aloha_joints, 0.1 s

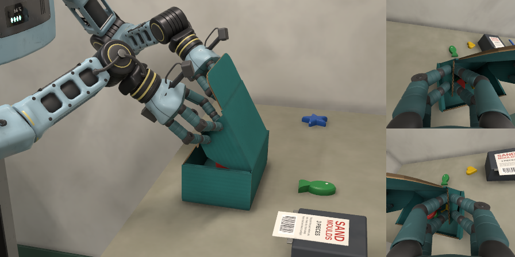R joints 32 36 -57 123 10 -68 156, 506 -46 937, 74 29 -61, 17 -95 -25, 0, tips 19 -8 131, 19 5 129, -19 8 130, -19 -7 131. L joints 6 39 -25 128 21 -61 131, 506 149 936, 74 -29 -61, -18 -95 24, 0, tips 19 8 131, 19 -5 129, -19 -7 130, -19 8 131. Torso joints 712. Base. Camera 748 -1004 1346, -26 89 -38, 96 27 -1
[0.104, 0.688, -0.428, 2.239, 0.372, -1.066, 2.293, 0.00, 0.019, 0.008, 0.131, 0.019, -0.005, 0.129, -0.019, -0.007, 0.130, -0.019, 0.008, 0.131, 0.560, 0.623, -0.993, 2.138, 0.182, -1.186, 2.720, 0.00, 0.019, -0.008, 0.131, 0.019, 0.005, 0.129, -0.019, 0.008, 0.130, -0.019, -0.007, 0.131, 0.712, 0.000, 0.000, 0.000]

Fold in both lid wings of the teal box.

[-0.132, 0.714, -0.418, 2.222, 0.122, -0.710, 2.297, 0.00, 0.019, -0.001, 0.127, 0.019, 0.002, 0.126, -0.019, 0.004, 0.125, -0.019, -0.004, 0.125, 0.346, 0.651, -1.015, 2.133, -0.198, -0.974, 2.757, 0.00, 0.019, 0.001, 0.127, 0.019, -0.002, 0.126, -0.019, -0.004, 0.125, -0.019, 0.005, 0.125, 0.711, 0.000, 0.000, 0.000]
